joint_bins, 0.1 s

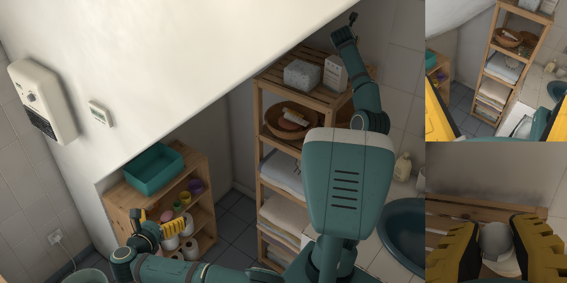R joints 70 3 38 57 129 -58 35, 380 -709 1553, 27 -81 -53, -95 -32 1, 26. L joints -4 -12 -27 102 53 90 87, 390 282 1467, 32 -92 -22, -93 -35 10, 87. Torso joints 196. Camera -288 710 2418, 54 -52 -66, -74 -66 -9

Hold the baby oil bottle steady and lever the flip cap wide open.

135 118 117 136 157 138 107 16 126 127 133 133 129 122 128 245 128
